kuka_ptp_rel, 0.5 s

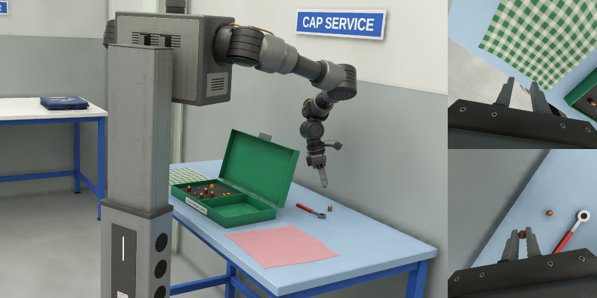R joints 73 35 -111 83 -67 -27 30, 523 -376 87, 12 -30 -95, -94 -35 0, 15. L joints 75 43 -125 127 -57 -34 -16, 306 290 108, 0 0 -100, -6 -100 0, 33. Torso joints 927. Base. Camera -1343 -1088 659, 82 52 -23, 54 -84 5

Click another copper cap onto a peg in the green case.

R: PTP_REL {A1 13.18, A2 -1.14, A3 -2.60, A4 19.67, A5 -4.85, A6 6.58, A7 -0.62}
R: GRIP(0.0)
L: PTP_REL {A1 0.08, A2 -0.03, A3 0.00, A4 0.18, A5 -0.14, A6 -0.05, A7 0.23}
